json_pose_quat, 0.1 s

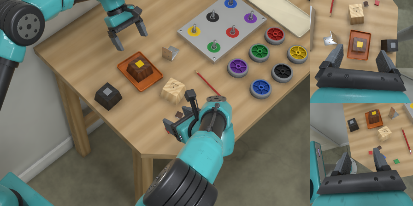R 520 -141 201, 21 78 -59, 96 -27 -1, 60. L 700 173 142, -16 -64 -75, -97 25 0, 88. Camera -90 -504 1461, 42 30 -86, 60 -80 1
{"right": {"position": [0.520, -0.141, 0.201], "rotation": [0.281, -0.711, -0.536, -0.359], "gripper": 0.060}, "left": {"position": [0.700, 0.173, 0.142], "rotation": [0.280, 0.573, -0.739, 0.218], "gripper": 0.088}}

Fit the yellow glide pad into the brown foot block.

{"done": true}
